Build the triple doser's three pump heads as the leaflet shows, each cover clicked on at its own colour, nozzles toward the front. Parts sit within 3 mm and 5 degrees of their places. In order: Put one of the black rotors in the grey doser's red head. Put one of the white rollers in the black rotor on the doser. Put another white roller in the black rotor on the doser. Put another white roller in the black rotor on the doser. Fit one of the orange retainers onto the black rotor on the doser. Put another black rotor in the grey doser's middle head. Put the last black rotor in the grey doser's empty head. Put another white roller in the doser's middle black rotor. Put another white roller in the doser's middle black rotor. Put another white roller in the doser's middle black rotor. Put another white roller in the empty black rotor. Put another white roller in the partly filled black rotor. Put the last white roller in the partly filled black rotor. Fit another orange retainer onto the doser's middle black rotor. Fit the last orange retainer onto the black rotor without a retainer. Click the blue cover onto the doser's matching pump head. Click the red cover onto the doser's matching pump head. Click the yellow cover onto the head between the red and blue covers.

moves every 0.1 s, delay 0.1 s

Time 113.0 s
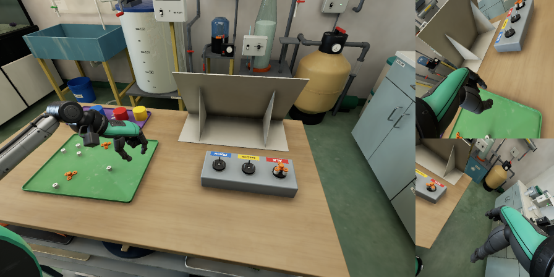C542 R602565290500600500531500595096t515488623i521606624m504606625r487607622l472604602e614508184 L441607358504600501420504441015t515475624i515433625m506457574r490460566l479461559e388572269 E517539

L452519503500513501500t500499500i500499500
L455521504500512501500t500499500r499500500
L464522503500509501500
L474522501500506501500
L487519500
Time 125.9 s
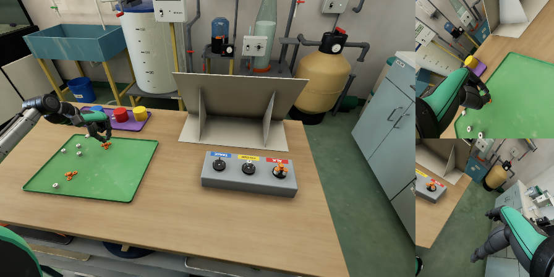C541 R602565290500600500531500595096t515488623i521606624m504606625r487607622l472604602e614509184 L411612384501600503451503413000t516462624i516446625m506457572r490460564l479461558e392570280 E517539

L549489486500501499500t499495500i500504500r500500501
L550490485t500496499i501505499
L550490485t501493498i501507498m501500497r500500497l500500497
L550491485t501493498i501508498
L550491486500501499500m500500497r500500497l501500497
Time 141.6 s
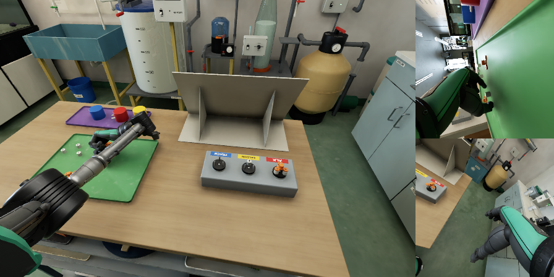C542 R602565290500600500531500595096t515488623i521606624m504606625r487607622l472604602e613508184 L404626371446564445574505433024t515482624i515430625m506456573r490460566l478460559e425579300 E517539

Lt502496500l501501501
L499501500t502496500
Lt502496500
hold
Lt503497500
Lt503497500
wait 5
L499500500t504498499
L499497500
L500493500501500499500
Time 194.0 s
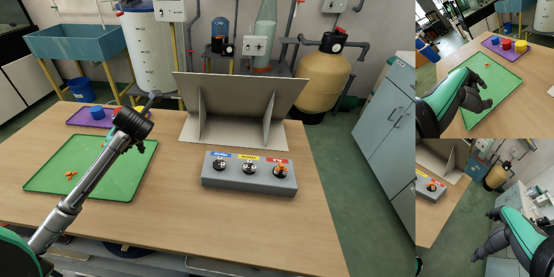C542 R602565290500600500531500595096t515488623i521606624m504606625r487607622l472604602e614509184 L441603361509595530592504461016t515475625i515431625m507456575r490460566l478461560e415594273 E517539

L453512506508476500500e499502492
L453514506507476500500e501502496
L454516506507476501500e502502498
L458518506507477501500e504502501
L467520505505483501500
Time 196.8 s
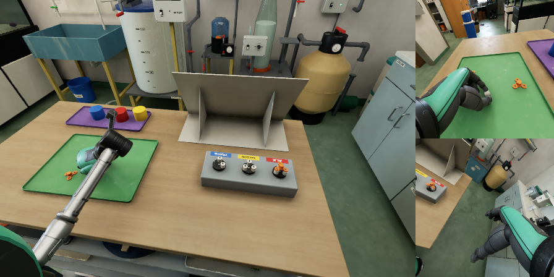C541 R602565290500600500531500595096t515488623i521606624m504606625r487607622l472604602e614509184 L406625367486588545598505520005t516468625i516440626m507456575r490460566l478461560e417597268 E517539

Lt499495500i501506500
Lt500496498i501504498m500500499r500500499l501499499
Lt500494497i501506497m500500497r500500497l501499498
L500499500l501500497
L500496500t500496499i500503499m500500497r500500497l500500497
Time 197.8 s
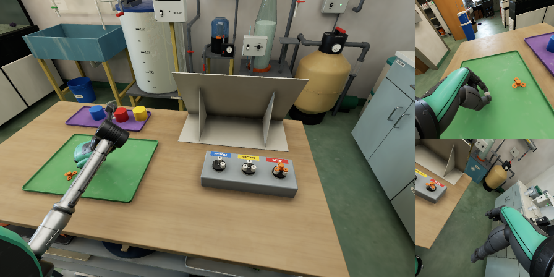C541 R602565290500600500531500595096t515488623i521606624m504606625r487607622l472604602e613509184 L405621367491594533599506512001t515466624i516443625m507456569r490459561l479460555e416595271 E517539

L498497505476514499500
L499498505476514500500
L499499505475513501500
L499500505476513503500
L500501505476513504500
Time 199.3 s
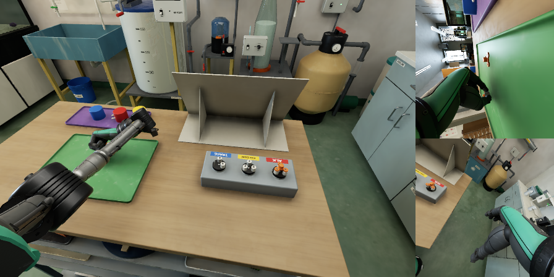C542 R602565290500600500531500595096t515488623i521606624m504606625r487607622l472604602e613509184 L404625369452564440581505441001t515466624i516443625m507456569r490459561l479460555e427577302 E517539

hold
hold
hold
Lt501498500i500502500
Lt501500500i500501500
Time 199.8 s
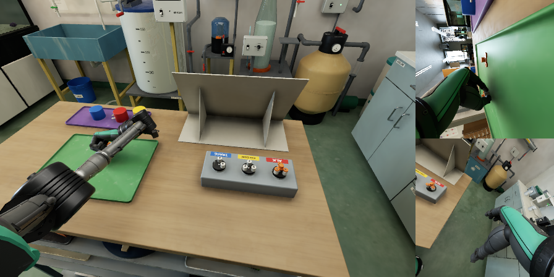C541 R602565290500600500531500595096t515488623i521606624m504606625r487607622l472604602e614509184 L404626370452564440580505441001t515466624i516443625m507456569r490459561l479460555e428577303 E517539

Lt500501500i500499500
Lt500502500i500498500
Lt500503500i500497500
Lt500503500
Lt500510500i499491500m500500502r500500502l500500502
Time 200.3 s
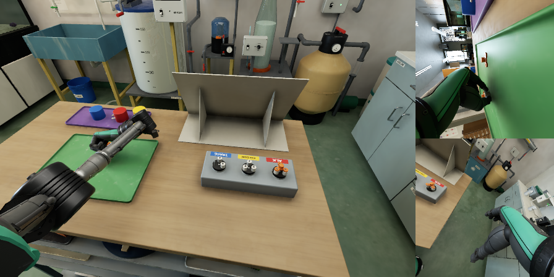C541 R602565290500600500531500595096t515488623i521606624m504606625r487607622l472604602e614509184 L404626370452564440580505441004t515468624i516440626m507456569r490459561l479460555e428577302 E517539

Lt501512500i499490500
Lt501512500m500500502r500500502
Lt502509500m500500502r500500502l500500502
Lm500500502r500500502
Lm499500502r500500502
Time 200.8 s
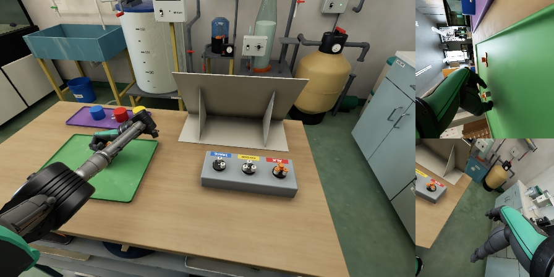C541 R602565290500600500531500595096t515488623i521606624m504606625r487607622l472604602e614509184 L404626370452564440580505441023t514481624i515430626m507456572r490459564l478460558e428577303 E517539

Lt502501500m499500502r500500502
Lt502500500l501501501
Lt502499501
Lt502498501m500500501
Lt502497501
hold
L499498500t503497500
L499494500t503496500
L499492500502500499500t501497500
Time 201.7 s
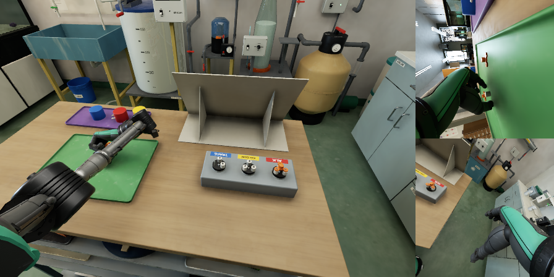C541 R602565290500600500531500595096t515488623i521606624m504606625r487607622l472604602e614509184 L404626370452564440580505441021t515479625i515430626m506457574r490459566l479461559e428577303 E517539

L500491499506500496500t499498500
L500491498509500494500
L499492498509501493500
L498493498511501491500t499500500
L498493498514502488500e473505480
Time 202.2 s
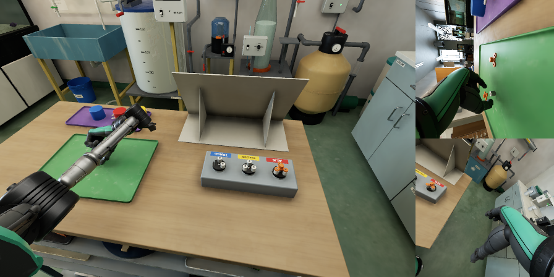C541 R602565290500600500531500595096t515488623i521606624m504606625r487607622l472604602e614509184 L404622369457574448580505441018t516476625i515430626m506457574r490459566l479461559e421579298 E517539

L498493497516504486500e470505475
L498493497517504485500
L498493497517503484500
L498494496517503484500
L497494496517503484500
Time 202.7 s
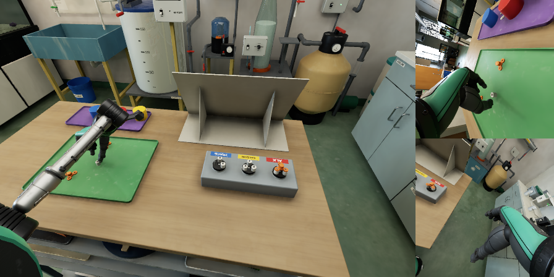C541 R602565290500600500531500595096t515488623i521606624m504606625r487607622l472604602e614509184 L404619369478594476578502437018t515476625i515430626m506457574r490459566l479461559e406582284 E517539

L497495497516503484500
L498496498512502488500
L499498499506501494500
hold
hold
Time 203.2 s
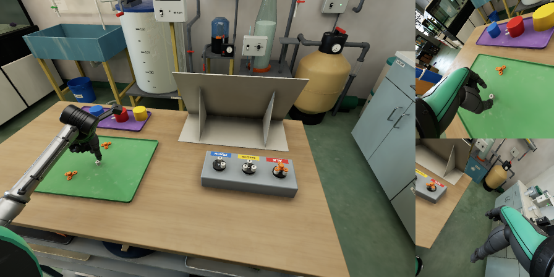C541 R602565290500600500531500595096t515488623i521606624m504606625r487607622l472604602e614509184 L404616369500600500575500434018t515476625i515430626m506457574r490459566l479461559e400585271 E517539

hold
Lt500501500i500499500
Lt500508501i500490501
Lt499521501i499477501
Lt500530499i500470498
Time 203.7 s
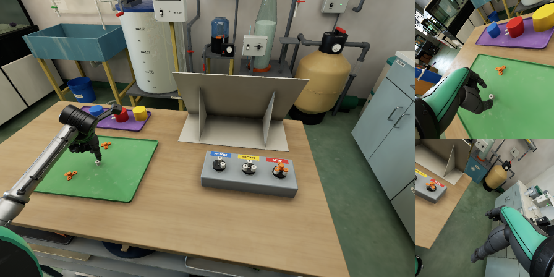C542 R602565290500600500531500595096t515488623i521606624m504606625r487607622l472604602e614509184 L404616369500600500575500434021t515478625i515427626m506456574r490459566l479461559e400585271 E517539

Lt500528497i500476497
Li501486497
hold
hold
hold
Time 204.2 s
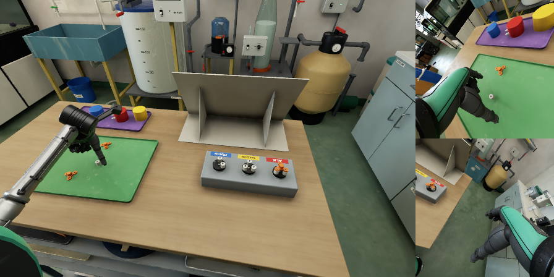C542 R602565290500600500531500595096t515488623i521606624m504606625r487607622l472604602e614509184 L404616369500600500575500434071t515512623i515395624m506456574r490459566l479461559e400585271 E517539

hold
Lt500491501i499504501
L500501499t500485501i499510501
L500502499t500485499i500512501
L500502500500501500500t500488493i500510499
L500503500t500488486i500510491
L499503499t501489485i500511484
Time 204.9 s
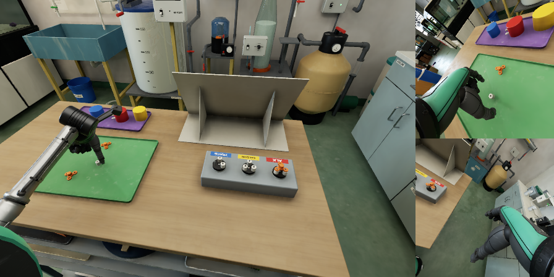C542 R602565290500600500531500595096t515488623i521606624m504606625r487607622l472604602e614509184 L404617369500600500575500434048t515495622i515409625m506456574r490459566l479461559e400585270 E517539

L499503499500501500500t501490489i501511484
L500504499t502488494i502509490
L500504499t501490498i502510497
L500504499500501501500t500495499i501510499
L499504499i501505500
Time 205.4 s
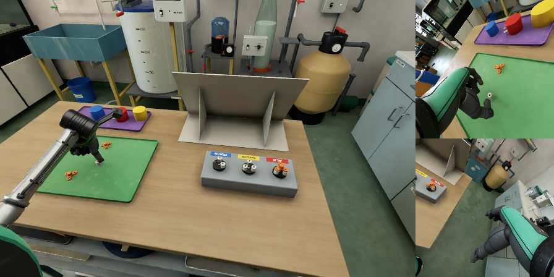C542 R602565290500600500531500595096t515488623i521606624m504606625r487607622l472604602e614509184 L404619368500600500574500433021t517477607i517426608m506456574r490459566l479461559e400585269 E517539

L499504500500501500500t500501500i500503500
L500503500
L500503499500501500500t501498500
L500503499t500500499i500502499
Lt500497499i501504498m500500497r500500497l500500498
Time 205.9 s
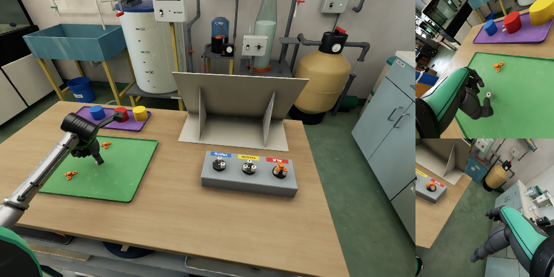C542 R602565290500600500531500595096t515488623i521606624m504606625r487607622l472604602e614509184 L404621368500600500573500431017t517476606i517432608m506456574r490459566l479461559e399586268 E517539

L500501500t500501500i500501500m501500500r500501500l500500501
L500502500500501500500t500498500i500502500m500500499r500500499l500500499
L500504500t500499501i499498501m500500502r500500501l500500501
L499505499i500499500
L500506499r500500501
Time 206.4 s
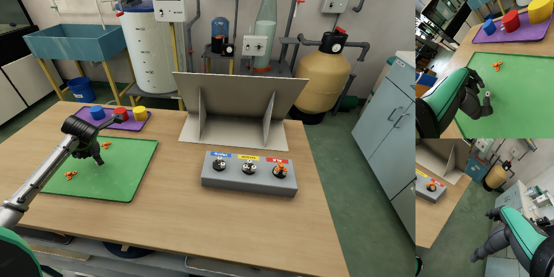C542 R602565290500600500531500595096t515488623i521606624m504606625r487607622l472604602e614509184 L404623368500600500572500431013t517474606i517434607m506457573r490460565l479461559e399586268 E517539

L500507500
L500507500
L500506500
hold
hold
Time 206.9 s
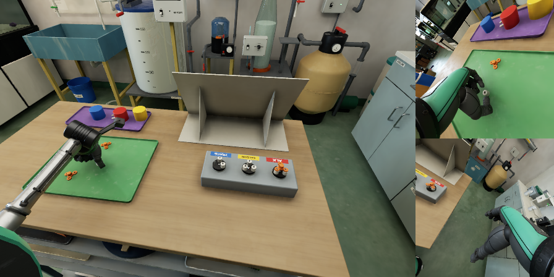C542 R602565290500600500531500595096t515488623i521606624m504606625r487607622l472604602e614508184 L404627368500600500572500431014t517474607i517433608m506457574r490460566l479461559e400587267 E517539

hold
hold
L500501500t500497500i500503500
L500503500t500495499i500505500
hold
L500501500t501497500i501505500
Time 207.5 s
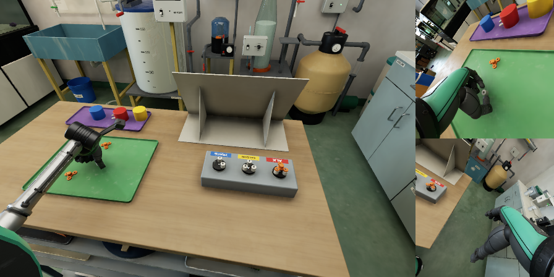C542 R602565290500600500531500595096t515488623i521606624m504606625r487607622l472604602e614508184 L404627368500600500572500431009t517470606i518436608m506457574r490460566l479461559e400587267 E517539

Li501505500
Lt500498500i500505500
Lt500498500i500505500
Lt500497500i501505500
Li500503500
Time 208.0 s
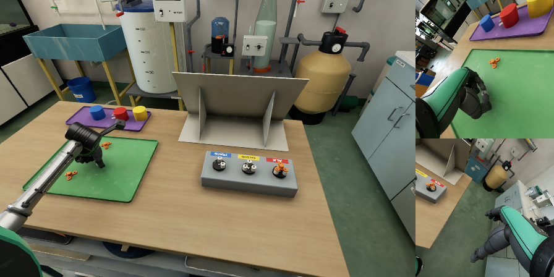C542 R602565290500600500531500595096t515488623i521606624m504606625r487607622l472604602e614509184 L404628368500600500572500431003t517467606i518443608m506457574r490460566l479461559e400587267 E517539

Lt500499498i500502498m500500499
Lt501496497i501504497m500500497r500500497l500500498
L500499500t501494496i501506496l501500497
L500495500m500500497r500500497
L502489500t500494497i501507496m500500497r500500497l501499497
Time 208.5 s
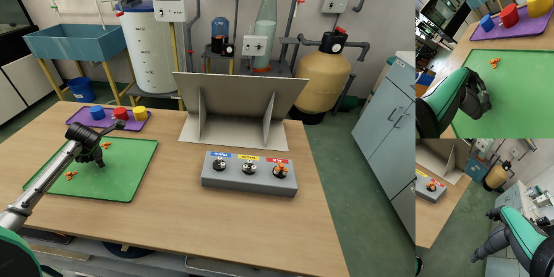C542 R602565290500600500531500595096t515488623i521606624m504606625r487607622l472604602e614508184 L404627368500600500572500431002t518467606i518443608m506456572r490460563l479461557e400587267 E517539

L510483499500501500500m500500497r500500497e497496503
L520479497500502500500m500500497r500500497l500500498e498497504
L533478495500504500500m500500497r500500497l500500498e502500505
L543479493500505500500
L547481493499506499500m500500497r500499497l500499498
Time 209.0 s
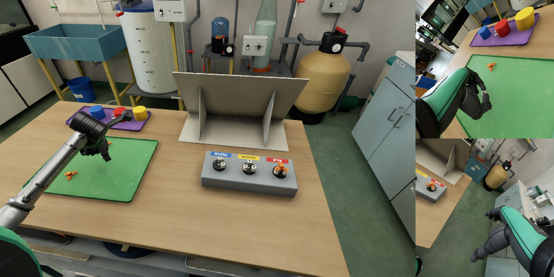C542 R602565290500600500531500595096t515488623i521606624m504606625r487607622l472604602e614509184 L415617366499600500569501428002t518467607i518443608m506456567r490460559l479460554e400586269 E517539

L549483493499506499500
L550485492500506500500m500500497l500499498
L550486492500506500500
L551488492499507499500m500499498r499499499l500499499e518504516
L551489493499507499500e520503517
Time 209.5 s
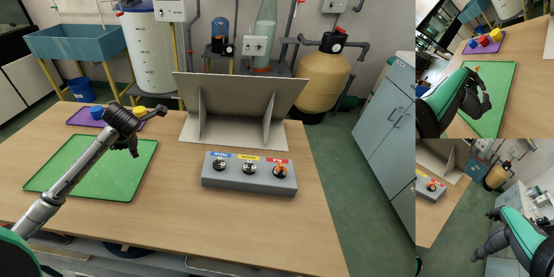C542 R602565290500600500531500595096t515488623i521606624m504606625r487607622l472604602e614509184 L442609361500600500560501420002t518467607i518443608m506456563r491459557l478459551e408589275 E517539

L551489493500506500500e523504517
L551490492500506500500r500498499
L551491492500506499500
L551492492500506499500
L552494492500506499500
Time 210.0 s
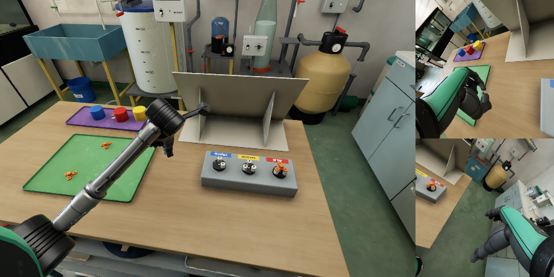C542 R602565290500600500531500595096t515488623i521606624m504606625r487607622l472604602e614509184 L470603356500600500550500414003t518467607i518443608m506455563r490457556l478458551e421591284 E517539

L552495492500506500500
L551497492500507500500
L548500492500506499500e529498510
L541504493499505499500
L532507495
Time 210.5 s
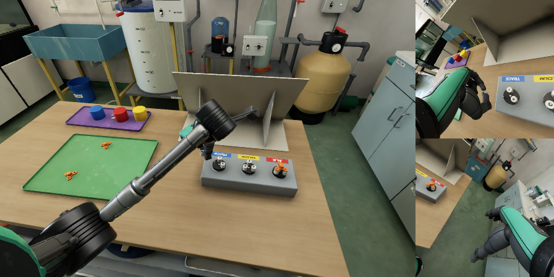C542 R602565290500600500531500595096t515488623i521606624m504606625r487607622l472604602e613508184 L497602352500600500540500408003t518467607i518443608m506455563r490457556l478458551e439592290 E517539

L519509497500502499500
L508510499
L502507499
L500502499
hold
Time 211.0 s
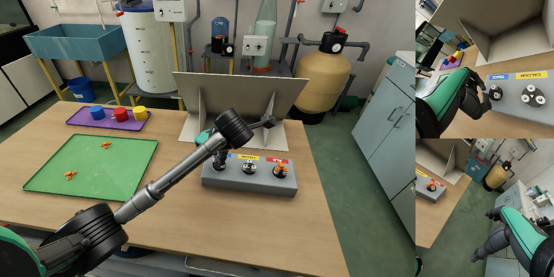C542 R602565290500600500531500595096t515488623i521606624m504606625r487607622l472604602e614508184 L504606350500600500538500407003t518467607i518443608m506455563r490457556l478458551e444592290 E517539

hold
L500500501
L499502502
L499504502
L500506501
L500504500
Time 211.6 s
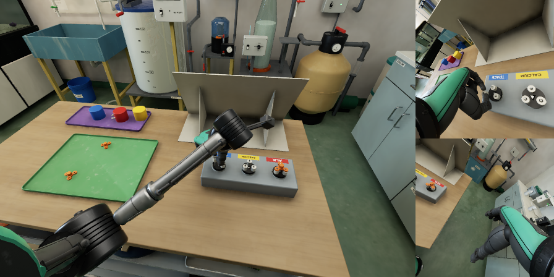C542 R602565290500600500531500595096t515488623i521606624m504606625r487607622l472604602e614508184 L504607351500600500538499407003t518467607i518443608m506455563r490457556l478458551e444592289 E517539

hold
L500500500
hold
L500501500
L500504500
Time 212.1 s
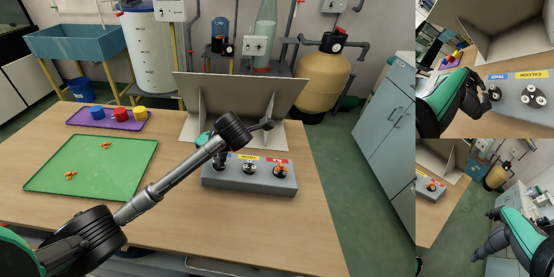C542 R602565290500600500531500595096t515488623i521606624m504606625r487607622l472604602e614508184 L504608351500600500538500407003t518467607i518443608m506455563r490457556l478458551e444593289 E517539

L500508500
L500509500
L500508500
hold
L500501500
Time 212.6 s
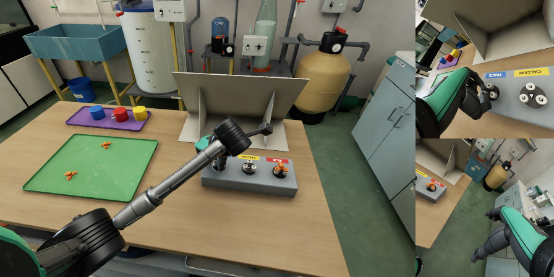C542 R602565290500600500531500595096t515488623i521606624m504606625r487607622l472604602e614508184 L504612351500600500538499407003t518467607i518443608m506455563r490457556l478458551e443593288 E517539

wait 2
Lt500497498i501504498
L500499500t499500500i500501500
Lt500501500i500499500
Lt500502500i500498500
L500498500t501503500i500497500
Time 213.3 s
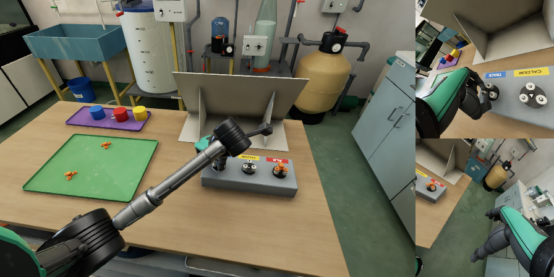C542 R602565290500600500531500595096t515488623i521606624m504606625r487607622l472604602e614508184 L504612351500600500538499407003t518467607i518443608m506455563r490457556l478458551e443593288 E517539

L500496500t500507501i499491500m500501505r500501502l500501501
L500492500t500505501m500501506r500502506l501502505
L498489500t499503499i499494499m500499507r500502504l500502504
L489486503500501501500t499500499m500500506r500501507l501502504
L478485508500503501500m500500505r500501505l500501504
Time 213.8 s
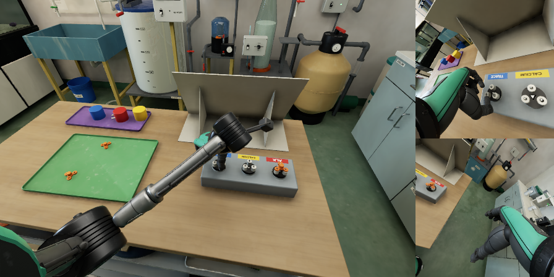C542 R602565290500600500531500595096t515488623i521606624m504606625r487607622l472604602e613508184 L503608351500600500538500407014t518473607i517433608m506456569r490459560l478460555e444593288 E517539

L466489513500505500500m500501504r500501505
L457494516500506500500r500500502e463495498
L452498518500507500500r500500501l501500502e459493495
L451500518500507500500e460493492
L452502518500507500500e462492490
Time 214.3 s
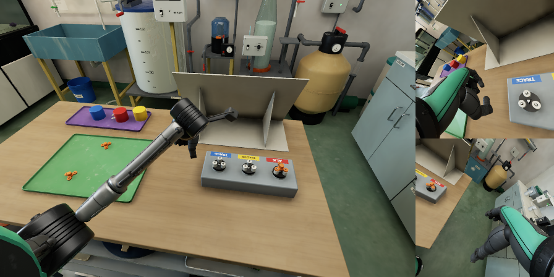C541 R602565290500600500531500595096t515488623i521606624m504606625r487607622l472604602e614509184 L483604360500600500528500404013t517473606i517433607m506457574r490460566l479461559e429591288 E517539

L452503518500507500500
L452504518500507500500
L451506517500507500500
L451506517500507500500
L452507518500507500500
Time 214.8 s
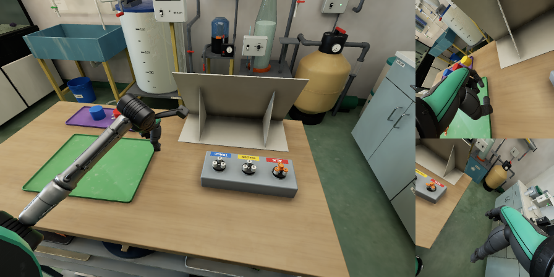C541 R602565290500600500531500595096t515488623i521606624m504606625r487607622l472604602e614509184 L456607370500600500514500401013t517473606i517433607m506457574r490460566l479461560e409586283 E517539

L452508518500507500500
L452508518500507500500
L453509517500507500500
L453510517500507500500
L453512517501507500500
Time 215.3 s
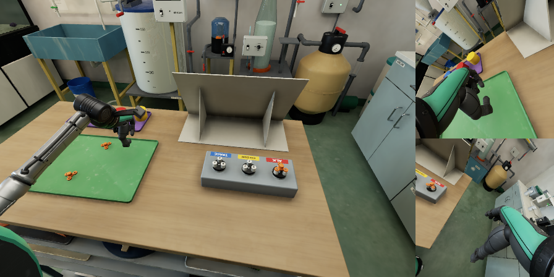C541 R602565290500600500531500595096t515488623i521606624m504606625r487607622l472604602e614509184 L430612380500600499501499400013t517473606i517433607m506457574r490460566l479461560e398579279 E517539

L453513517501507500500
L454515516500507500500
L457516516500507500500
L466519513500505501500
L476520509500503501500
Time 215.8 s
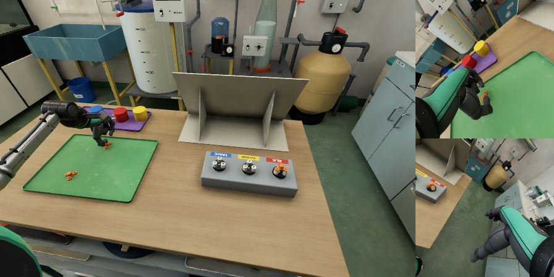C541 R602565290500600500531500595096t515488623i521606624m504606625r487607622l472604602e614509184 L406620390500600500487500401013t517473606i517433607m506457574r490460566l479461560e396574281 E517539

L488518504
L497513501
hold
L501502499
hold
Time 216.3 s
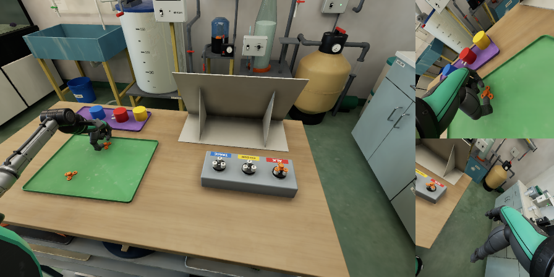C541 R602565290500600500531500595096t515488623i521606624m504606625r487607622l472604602e614509184 L401626391500600500486500401013t517473606i517433607m506457574r490460566l479461560e398575284 E517539

hold
L500501500t500497500i500503500
L500503500500499500500t500495500i500505500
hold
L500501500i500505500
